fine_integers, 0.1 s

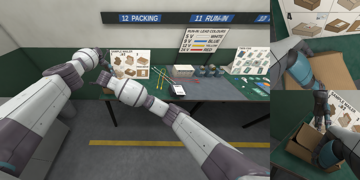R 739 192 103, 9 0 -100, 100 -2 9, 0, tips 20 49 152, 25 66 155, 9 54 85. L 891 193 115, -65 -56 -52, -63 1 77, 65, tips 21 0 153, 22 -117 154, 8 -54 93. Base. Head 0 46. Camera 195 0 647, 70 0 -72, 0 -100 0
73906,19156,10325,21913,21538,1007,0,2041,4948,15217,2542,6597,15497,918,5398,8457,89131,19282,11489,16961,-12837,-2504,6515,2129,-6,15335,2154,-11722,15403,808,-5400,9304,0,0,0,18,8024

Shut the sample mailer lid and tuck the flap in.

73006,18850,11141,21931,21574,937,0,2172,5116,15138,2582,6346,15484,906,5509,8488,89092,19309,11472,16963,-12813,-2545,6331,2146,3,15333,2161,-11326,15508,807,-5399,9292,-4,0,2,26,8025
